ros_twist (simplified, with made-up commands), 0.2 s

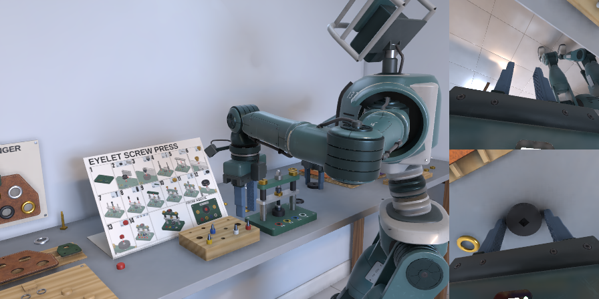R 255 -469 13, -1 0 -100, -73 69 1, 69. L 348 332 198, 0 -1 -100, -34 -94 1, 35. Base. Camera 134 1192 540, 28 -93 -22, -96 -29 -3

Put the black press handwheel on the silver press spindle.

right_twist: {linear: {x: 0.002, y: -0.002, z: -0.001}, angular: {x: 0.00, y: 0.00, z: 0.00}}
right_gripper: {position: 0.068}
left_twist: {linear: {x: 0.000, y: 0.000, z: 0.000}, angular: {x: 0.00, y: 0.00, z: 0.00}}
left_gripper: {position: 0.035}
cmd_vel: {linear: {x: 0.000, y: 0.000}, angular: {z: 0.00}}
